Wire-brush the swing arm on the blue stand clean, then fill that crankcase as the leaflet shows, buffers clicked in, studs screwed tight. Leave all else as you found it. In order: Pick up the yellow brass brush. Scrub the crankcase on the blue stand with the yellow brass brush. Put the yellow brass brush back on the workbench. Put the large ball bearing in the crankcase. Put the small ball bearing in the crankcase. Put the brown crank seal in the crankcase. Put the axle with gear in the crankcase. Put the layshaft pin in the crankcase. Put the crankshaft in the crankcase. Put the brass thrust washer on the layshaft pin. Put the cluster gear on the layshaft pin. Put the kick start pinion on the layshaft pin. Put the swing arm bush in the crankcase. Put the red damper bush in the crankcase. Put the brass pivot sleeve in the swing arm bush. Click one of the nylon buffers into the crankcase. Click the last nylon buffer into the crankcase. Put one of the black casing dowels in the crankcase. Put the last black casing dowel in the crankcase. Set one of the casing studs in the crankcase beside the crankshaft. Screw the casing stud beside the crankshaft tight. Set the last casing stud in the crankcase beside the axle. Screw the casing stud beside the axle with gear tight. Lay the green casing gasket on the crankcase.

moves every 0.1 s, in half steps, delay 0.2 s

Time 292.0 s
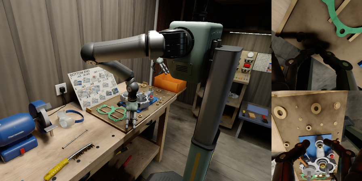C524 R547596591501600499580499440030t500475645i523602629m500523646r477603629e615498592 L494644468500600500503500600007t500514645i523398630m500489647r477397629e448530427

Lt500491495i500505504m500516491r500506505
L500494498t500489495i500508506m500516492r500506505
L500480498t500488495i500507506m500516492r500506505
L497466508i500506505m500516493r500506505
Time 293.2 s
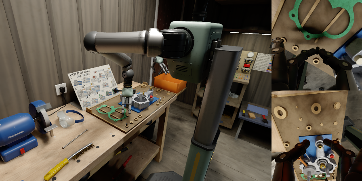C524 R546596591501600499580499440030t500475645i523602629m500523646r477603629e615498592 L485628491500600500504500600004t500513645i523417643m500491647r477414642e449519437

L464464594502502500500
L466466597
L468470599r500499499
L472476597500502502500
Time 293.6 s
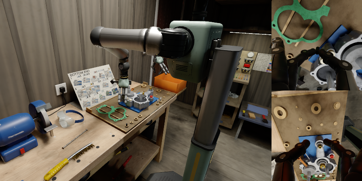C524 R547596591501600499580499440030t500475645i523602629m500523646r477603629e615498592 L476620515501600500505500600004t500513645i523417644m500491647r477416643e455513453

L479482590
L485492575502502500500r500502501
L489506555
L492518531
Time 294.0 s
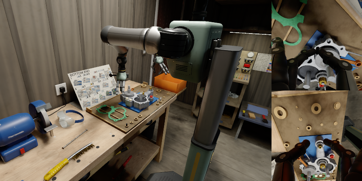C524 R547596592501600499580499440030t500475645i523602629m500523646r477603629e615498592 L471617535501600500506500600004t500513645i523417644m500491647r477416642e465513468

L496526514
L500522502
hold
hold
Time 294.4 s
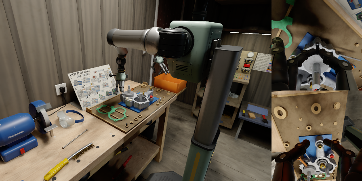C524 R547596591501600499580499440030t500475645i523602629m500523646r477603629e615497592 L470621540501600500507500600004t500513645i523417644m500491647r477418643e469516472

L500498496
hold
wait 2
L501498494
hold
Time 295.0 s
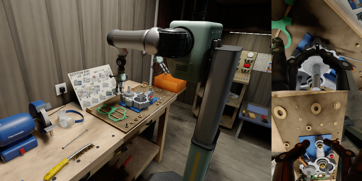C524 R547596591500600499580499440030t500475645i523602629m500523646r477603629e615497592 L470622540501600501506499600004t500513645i523417644m500491647r477418643e470517473

hold
L500498496
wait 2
L502502496496500502500
L504506498492500501500
L504508498490502501500
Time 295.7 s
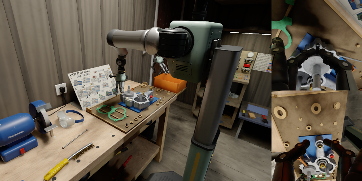C524 R547596591501600499580499440030t500475645i523602629m500523646r477603629e615498592 L470622540501600501506499600004t500513645i523417644m500491647r477418643e469517472

L504508500490502501500
L504506498492500501500
L502506496
L501506494
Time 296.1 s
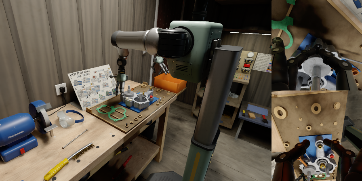C524 R547596592501600499580499440030t500475645i523602629m500523646r477603629e615498592 L471624541500600493507507599004t500513645i523417644m500491647r477418643e477520479

L501508494
L500508496
L500508498
L502506496
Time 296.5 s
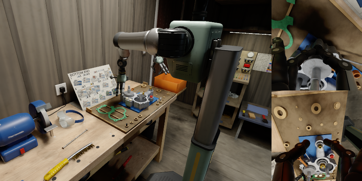C524 R547596591501600499580499440030t500475645i523602629m500523646r477603629e615497592 L471626540500600492507508599004t500513645i523417644m500491647r477418643e477521480

hold
hold
hold
hold
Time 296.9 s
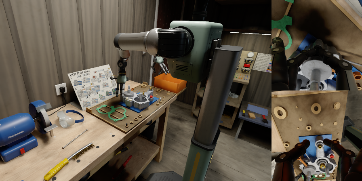C524 R547596592500600499580499440030t500475645i523602629m500523646r477603629e615498592 L471627541500600492507508599004t500513645i523417644m500491647r477418643e478522480

L500498496
Lt500495498i500497498m500509496
Lt500500499i500499500m500501500
Lt500501500m500499500
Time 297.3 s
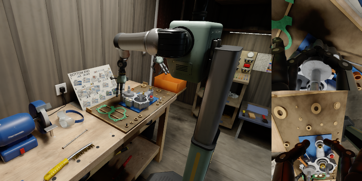C524 R547596591501600499580499440030t500475645i523602629m500523646r477603629e615497592 L471627541500600492507508599004t500513645i523417644m500491647r477418643e477522480

hold
Lt500501500m500499499
Lt500501500m500499499r500499499
Lt500505500i500496497m500494500r500495497
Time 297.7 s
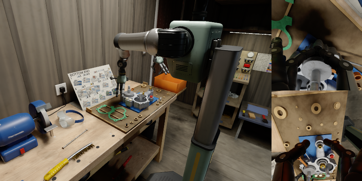C524 R547596591500600499580499440030t500475645i523602629m500523646r477603629e615497592 L471627541500600492507508599008t500515645i523417643m500489647r477418643e478522480

Lt500507500i500489493m500492500r500488492
Lt500506500i500486490m500494500r500487491
Lt500502500i500486490r500487491
Lr500490493
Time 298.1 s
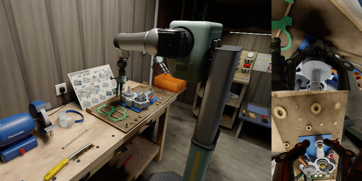C524 R547596591501600499580499440030t500475645i523602629m500523646r477603629e615497592 L471627541500600492507508599016t500518645i523413641m500485647r477413641e478522480

Li500494495r500493495
L500492496r500497497
L500480496i500498498
L500472496
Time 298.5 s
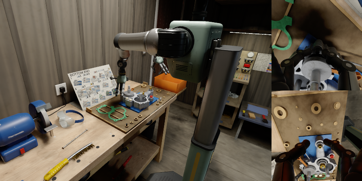C524 R547596591501600499580499440030t500475645i523602629m500523646r477603629e615497592 L471627541500600492507508599021t500520645i523400631m500482647r477399631e478522480

L501472494r500499499
L501480494
hold
hold
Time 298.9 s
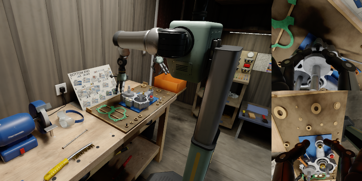C524 R547596591501600499580499440030t500475645i523602629m500523646r477603629e615497592 L471622541500600492507508599021t500520645i523398630m500482647r477398630e476518479

hold
Re498512500 L503484490t500502500m500497500
L504474480
L508482455
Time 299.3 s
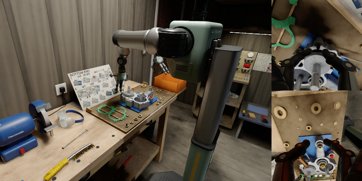C524 R547596591501600499580499440030t500475645i523602629m500523646r477603629e615497592 L471621541500600492507508599021t500520645i523398629m500482647r477398629e476518479

L513496429502500498500
L517508407504502498500t500501500
L520512400
L520514398502502498500
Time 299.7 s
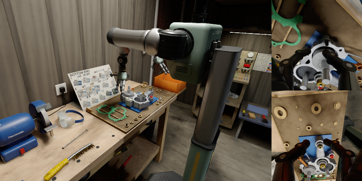C524 R547596592500600499580499440030t500475645i523602629m500523646r477603629e616499592 L472618532500600492507508599025t500522645i523398629m500479647r477398629e467515470

L522516398502502498500
L522516398
L523516396502502500500
L521514396502502498500
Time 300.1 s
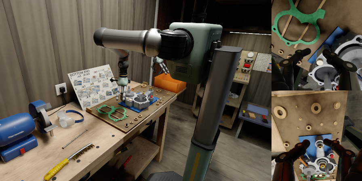C524 R546596591501600499580499440030t500475645i523602629m500523646r477603629e616499592 L476622511500600495509505600026t500523645i523398629m500479647r477398629e455515453

L519516395502502498500
L519516395502502498500
L521516396502502500500e483508423
L520514400502502500500e487506424
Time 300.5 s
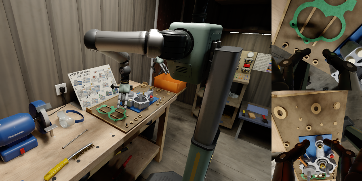C524 R547596591500600499580499440030t500475645i523602629m500523646r477603629e616499592 L481625489500600497510503599026t500523645i523398629m500479647r477398629e449517436

L520514400502502498500e492510416
L519518414e497516427
L515522429502500500500e501518442
L509524459e500516466
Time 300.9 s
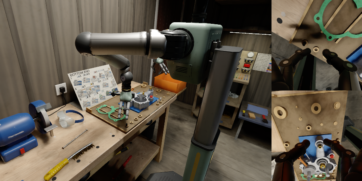C524 R547596591501600499580499440030t500475645i523602629m500523646r477603629e616499592 L485629468500600499512501599026t500523645i523398629m500479647r477398629e446519418

L504526480e501518488
L503516494e500510500
hold
hold
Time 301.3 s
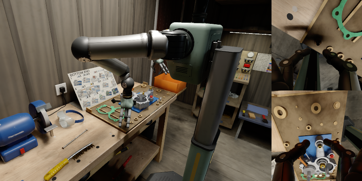C524 R546596591501600499580499440030t500475645i523602629m500523646r477603629e616499592 L487634457500600500512500599026t500523645i523398629m500479647r477398629e446523410

hold
hold
L500500498
L500506500
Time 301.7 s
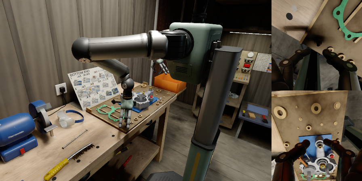C524 R547596591501600499580499440030t500475645i523602629m500523646r477603629e615499592 L487635458500600500512500599026t500523645i523398629m500479647r477398629e446524410

L500518500
L500528500e505536493
L500530500e505540489
L500528498
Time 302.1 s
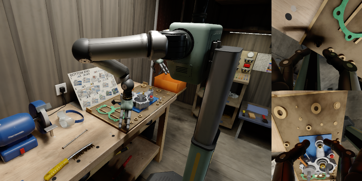C524 R547596591501600499580499440030t500475645i523602629m500523646r477603629e615499592 L486637458500600500512500599026t500523645i523398629m500479647r477398629e446525410

L500526498
L502518498
hold
hold
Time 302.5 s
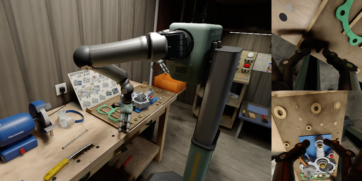C524 R546596591501600499580499440030t500475645i523602629m500523646r477603629e616499592 L486644458500600500512500599026t500523645i523398629m500479647r477398629e447532409

hold
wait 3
L500500500
hold
hold
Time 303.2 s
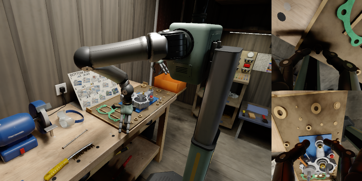C524 R546596591501600499580499440030t500475645i523602629m500523646r477603629e616499592 L486644458500600500512500599026t500523645i523398629m500479647r477398629e447532409

hold
Lt500496500m500503500
Lt500495500m500505500
Lt500495500
Lt500495500m500505500
Lt500495500m500505500
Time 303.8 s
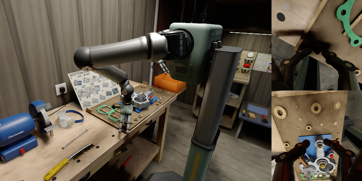C524 R546596591501600499580499440030t500475645i523602629m500523646r477603629e616499592 L486644458500600500512500599019t500519645i523398629m500483647r477398629e447532409

Lt500495500m500505500
Lt500495500m500505500
Lt500495500m500505500
Lt500497500m500502500
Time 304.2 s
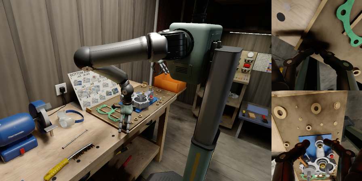C524 R546596591501600499580499440030t500475645i523602629m500523646r477603629e616499592 L486644458500600500512500599010t500514645i523398629m500487647r477398629e447532409

Lt500497498i500501501m500506497r500501501
Lt500493496i500506505m500513494r500505504
Lt500490495m500517492r500506505
L502492498i500506505m500515493r500506505
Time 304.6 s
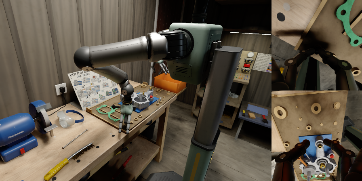C524 R547596591501600499580499440030t500475645i523602629m500523646r477603629e616499592 L486644458500600500512500599006t500513645i523399630m500489646r477399630e447532409

L502480498t500490496i500506505m500515493r500506505
L503468504i500507505r500507505
L512460516i500507505r500507505
L526458535i500506504r500507504
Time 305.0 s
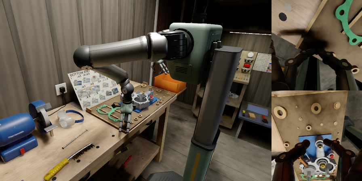C524 R546596591501600499580499440030t500475645i523602629m500523646r477603629e616499592 L487641459500600500512500599005t500512644i523406637m500490646r477406636e447530409

L539462559i500506504r500507504
L549468576i500505503r500507504
L555470581r500507504e516490615
L555468581r500507504
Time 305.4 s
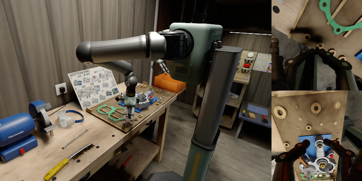C524 R546596591501600500580499440030t500475645i523602629m500523646r477603629e616499592 L493633468500600500512500599005t500512644i523413641m500490646r477414641e447528419

L555468579i500502501
L557468579e534484599
L555468579e542460602
L553468581i500502501e547462594
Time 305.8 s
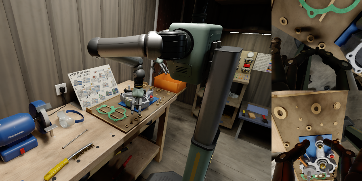C524 R547596592501600499580499440030t500475645i523602629m500523646r477603629e616499592 L505627486500600500512500599005t500512644i523416643m500490646r477421645e451526442

L553468581e552476585
L550470572e550472572
L543474562e547460562
L534484550e541474547
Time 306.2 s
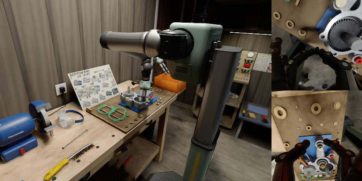C524 R547596592501600499580499440030t500475645i523602629m500523646r477603629e615499592 L517620505500600500512500599005t500512644i523418643m500490646r477422645e462519463

L527498540
L517514524
L507522509502502500500
L502522500
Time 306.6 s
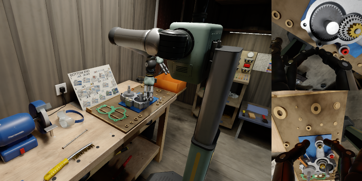C524 R547596591501600499580499440030t500475645i523602629m500523646r477603629e615499592 L524618515500600500512500599005t500512644i523418644m500490646r477422645e471514474

hold
hold
hold
hold
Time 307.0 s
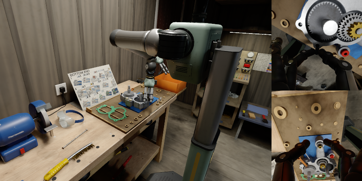C524 R546596591501600499580499440030t500475645i523602629m500523646r477603629e615499592 L524622516500600500512500599005t500512644i523418644m500490646r477422645e473517476

L500500496
L500504498498500500500
L500508500494500499500
L500508500494500499500
L502510500494500499500
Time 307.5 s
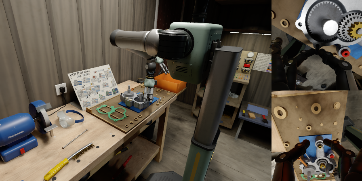C524 R547596591501600499580499440030t500475645i523602629m500523646r477603629e615499592 L524622516500600499512501599005t500512644i523418644m500490646r477422645e473517476

L502510498
L500508498498500500500
L498506498
L500508496
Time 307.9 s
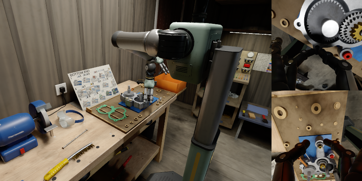C524 R547596591501600499580499440030t500475645i523602629m500523646r477603629e615499592 L524625517501600495512505599005t500512644i523418644m500490646r477422645e475519478

L500510496
L500508498
L500504498
hold
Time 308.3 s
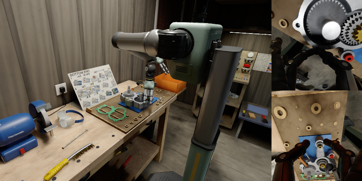C524 R547596591501600499580499440030t500475645i523602629m500523646r477603629e615499592 L524627517501600495512505599005t500512644i523418644m500490646r477422645e475520478

hold
Lt500493497i500501500m500512495
Lt500498499m500504499
Lt500501500i500499500m500499500
Li500499500
